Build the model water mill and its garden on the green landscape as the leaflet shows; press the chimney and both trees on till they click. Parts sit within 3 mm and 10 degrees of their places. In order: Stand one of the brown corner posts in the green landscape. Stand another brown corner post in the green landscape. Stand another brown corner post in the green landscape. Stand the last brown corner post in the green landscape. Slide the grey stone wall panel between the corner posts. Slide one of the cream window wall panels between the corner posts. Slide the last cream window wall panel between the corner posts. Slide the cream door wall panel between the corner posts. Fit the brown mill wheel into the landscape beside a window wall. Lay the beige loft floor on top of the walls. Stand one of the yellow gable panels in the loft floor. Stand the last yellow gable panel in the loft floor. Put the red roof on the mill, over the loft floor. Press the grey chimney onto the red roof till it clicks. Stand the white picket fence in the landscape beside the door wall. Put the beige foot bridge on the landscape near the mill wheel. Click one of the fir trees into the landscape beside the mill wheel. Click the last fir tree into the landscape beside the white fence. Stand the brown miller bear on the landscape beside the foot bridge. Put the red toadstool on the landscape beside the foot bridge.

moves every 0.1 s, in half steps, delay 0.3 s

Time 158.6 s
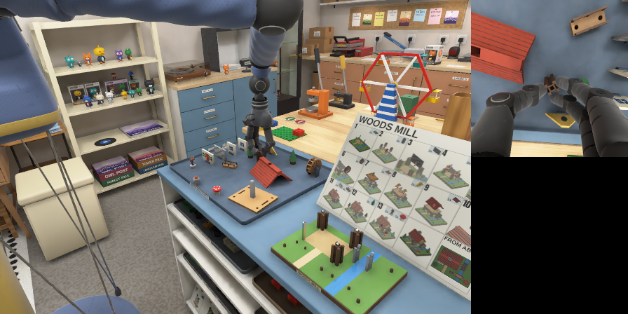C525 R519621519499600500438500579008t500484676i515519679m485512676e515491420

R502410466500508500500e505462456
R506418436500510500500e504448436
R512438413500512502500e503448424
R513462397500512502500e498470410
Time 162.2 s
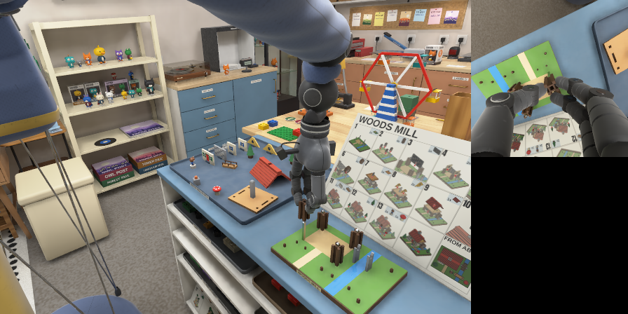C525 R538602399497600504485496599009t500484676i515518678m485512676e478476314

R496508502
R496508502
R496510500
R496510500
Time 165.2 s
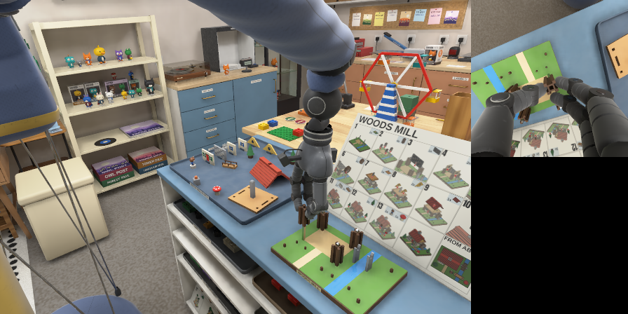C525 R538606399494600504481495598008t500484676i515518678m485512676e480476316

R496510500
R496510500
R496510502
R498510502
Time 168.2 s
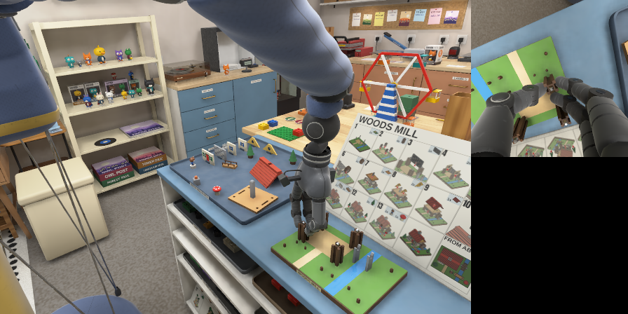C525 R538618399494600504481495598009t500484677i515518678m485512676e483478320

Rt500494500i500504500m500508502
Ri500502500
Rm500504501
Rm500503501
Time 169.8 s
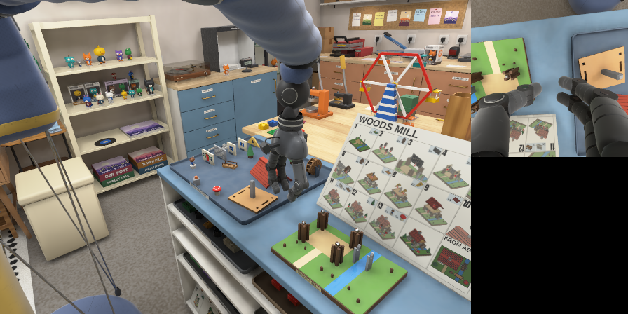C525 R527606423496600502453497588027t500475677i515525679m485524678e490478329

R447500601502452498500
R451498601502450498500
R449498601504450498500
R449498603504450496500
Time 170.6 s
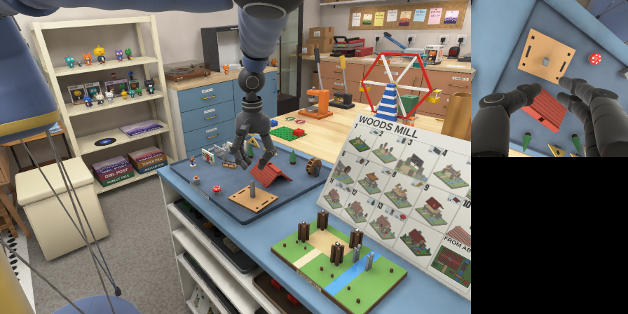C525 R509606463498600503409497542027t500475677i515525679m485524678e508483362

R451498601504452500500e518510595
R451498601504454500500
R451498601504456500500
R449498601504456500500
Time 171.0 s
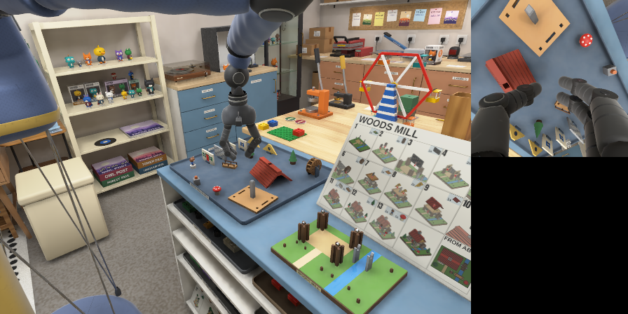C525 R499606485499600505400499507027t500475677i515525679m485524678e514484383

R449500601504460500500e502510594
R449500601504462500500e498510594
R452500597504466500500e494510592
R454502589504470500500
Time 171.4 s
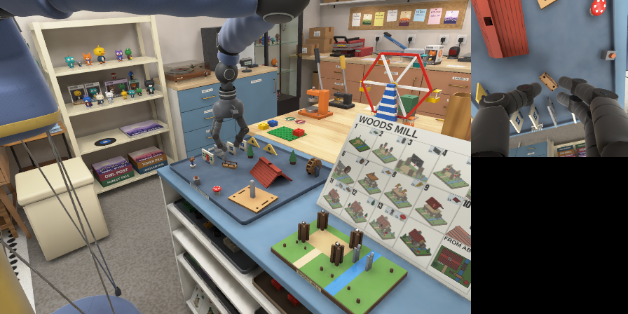C525 R488606509497600507405499470027t500475677i515525679m485524678e516485406

R465506572504478500500
R477514547502486500500
R486514523502492500500
hold
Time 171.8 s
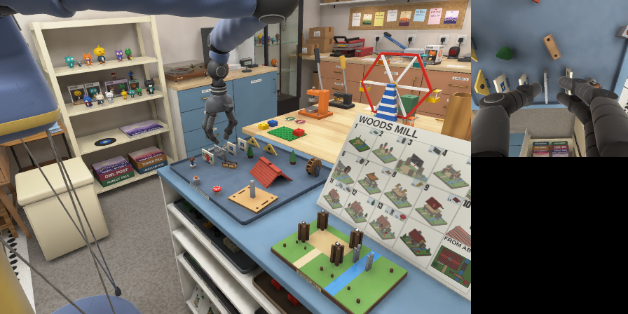C525 R478606529494600508416499446027t500475677i515525679m485524678e515486427

R496500500
hold
hold
hold
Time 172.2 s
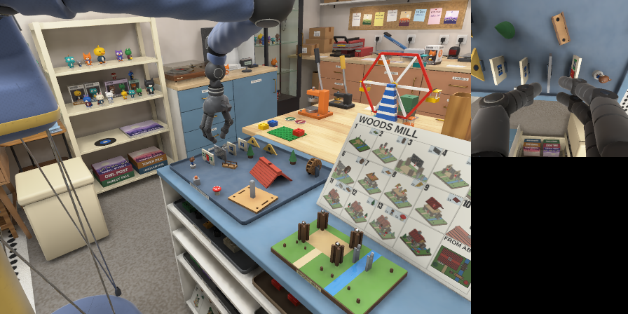C525 R476609536493599508420500440027t500475677i515525679m485524678e514488434

hold
R496500498
hold
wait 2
R500514498t500502499i500498499m500498499
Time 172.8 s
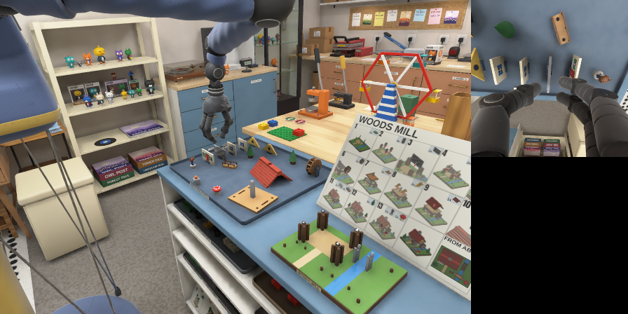C525 R475609536493599508420500440027t500475677i515525679m485524678e514488433

R502530496500500498500t500505499i500495499m500496499
R502544494500502498500t500501500i500498500m500499500
R502548496t500503499i500497499m500498499
R502542496t500500501i500499500m500499500
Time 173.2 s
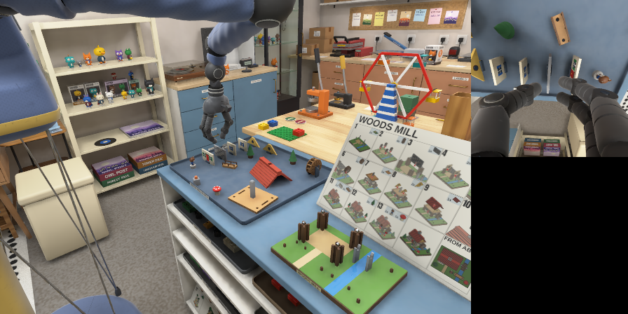C525 R476609536494599508420500440026t500475677i515524678m485524678e514488433

R498530498t500502500i500498500
R496514500t500504499i500496499m500497500
Rt500499500i500500501m500500501
hold
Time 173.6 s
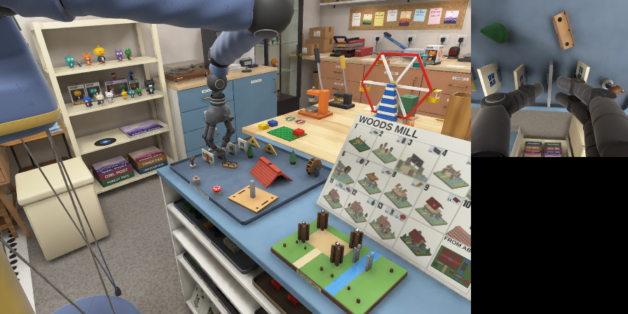C525 R477618535494599508419500441020t500478676i515521678m485521677e513494433

R496500500i500502501
Rt500503501i500496500m500496500e500502498
Ri500494500m500495500
Rt500505500m500494500
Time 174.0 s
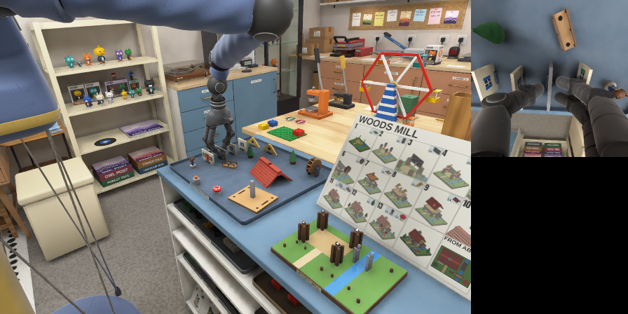C525 R477621535494599509419500441019t500478676i515520678m485520678e513495433

Rt500506500i500494500m500495500
Rt500506500i500494500m500495500
Rt500505500i500494500m500494500
Rt500505500i500494500m500494500
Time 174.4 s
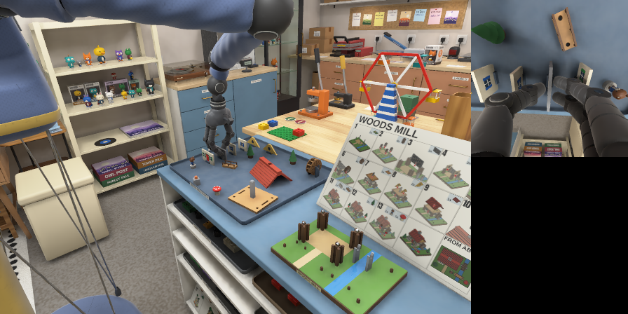C525 R477621535494599509419501441012t500482677i515516679m485516678e513494433

Rt500501499i500498499m500499499
Rt500509496i500493497m500494497
Rt500517491i500487493m500488494
Rt500522489i500483492m500484493
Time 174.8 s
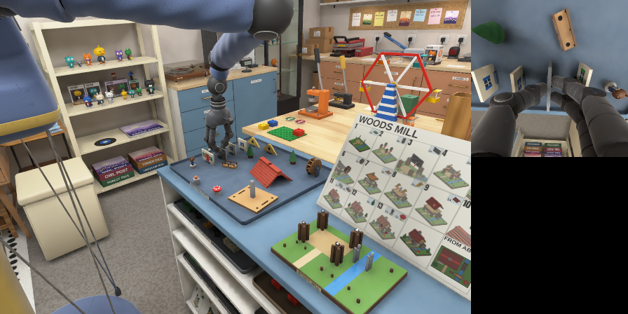C525 R477621535494599509419501441002t500486678i515510679m485511679e513494433

hold
hold
R496474500t500520490
R498448498
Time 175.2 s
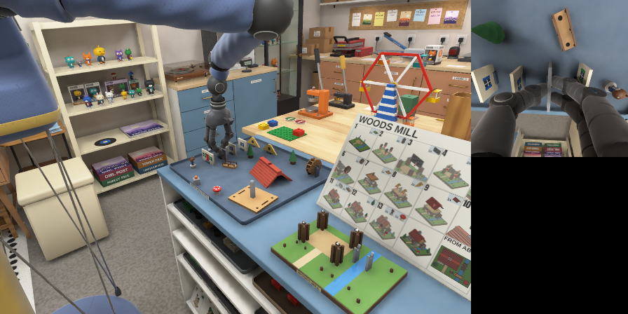C525 R477621534494599509419500441000t500488676i515510678m485510678e513494433

R507422484
R516414465
R532422442e513456421
R543446421e510466404
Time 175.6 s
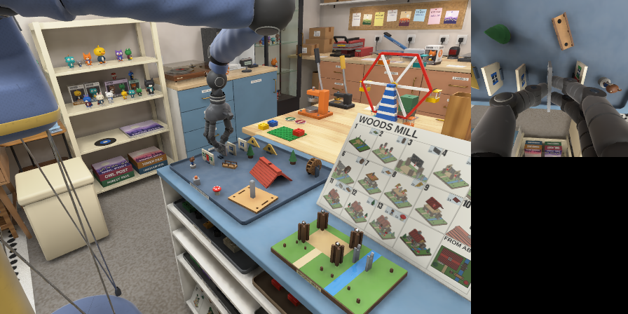C525 R477614534494599509419501441000t500488676i515510678m485510678e514492432

R552468409498500502500e505484394
R554484407e501492390
R554494405e497494394
R552498403498500502500
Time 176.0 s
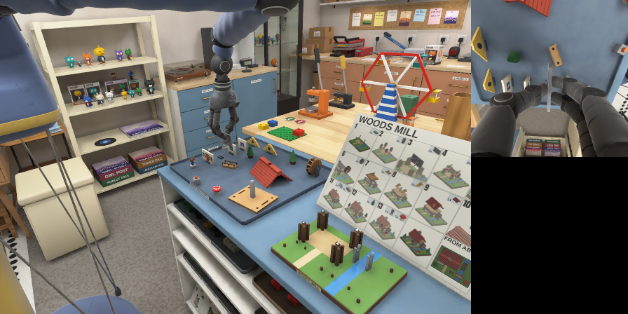C525 R484601523495599509419501441000t500488676i515510678m485510678e516482418

R554496405
R554500403
R554500403e482496407
R554498403498500502500
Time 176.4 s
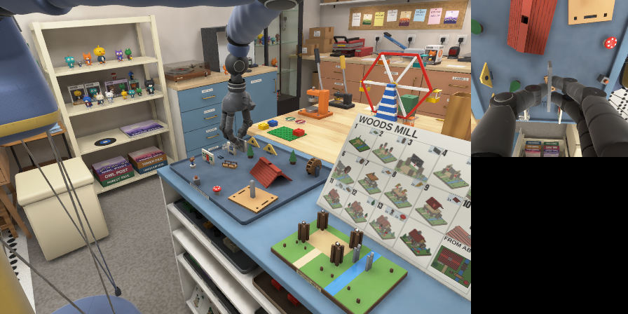C525 R497599500493599509419500441000t500488676i515510678m485510678e516480395

R554498405
R554500405
R554500403498500500500
R554498403e474496432
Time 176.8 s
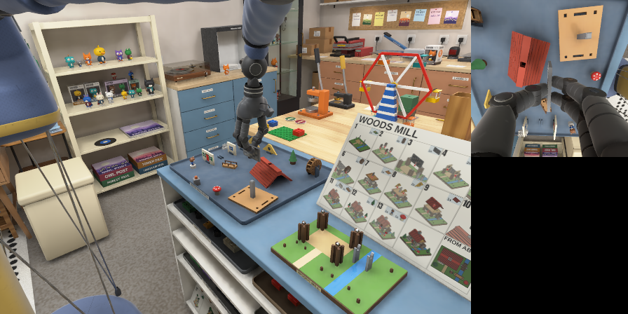C525 R508599483493599508419499441000t500488676i515510678m485510678e512478374

R554498405498500502500
R554498405
R554500403
R554498403
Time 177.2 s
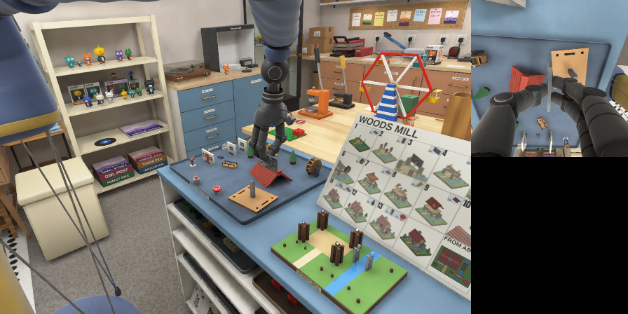C525 R520599462492599507419498441000t500488676i515510678m485510678e505477355

R554498405498500500500
R554498405
R554500405
R554500403498500500500
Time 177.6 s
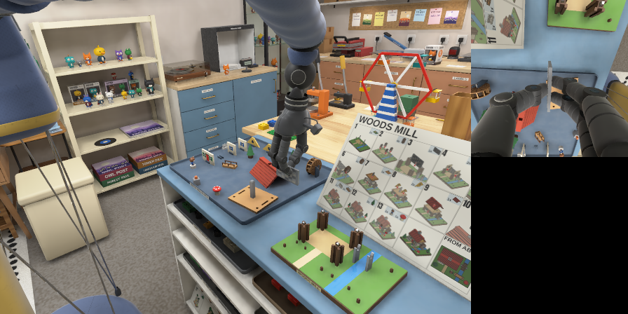C525 R534599439491599507419497441000t500488676i515510678m485510678e498477341

R554498403
R554498405
R550502413500500500500
R543506423
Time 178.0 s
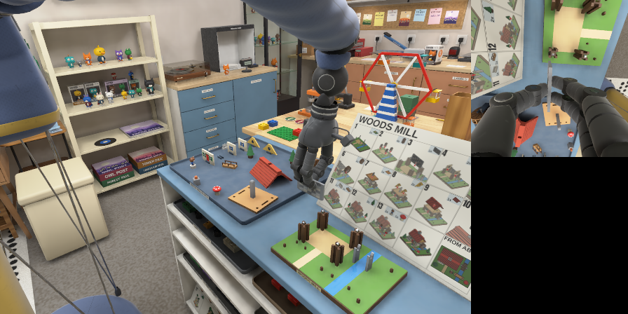C525 R545599421490599506420496441000t500488676i515510678m485510678e492477331

R527516450498500500500e517500519
R512524477
R502516494
hold
